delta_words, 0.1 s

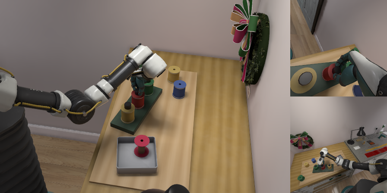R 4 947 1074, 0 100 0, -43 0 90, 21, tips 15 28 124, 24 64 125, 6 65 125, -10 40 60, -21 40 54. Base. Camera 1945, 2 67 74, 100 -3 0

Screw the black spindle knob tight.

R left 1 away 1 cw 26 close 14t501514496i499493498m500494498r500501498l500500499 B500500500
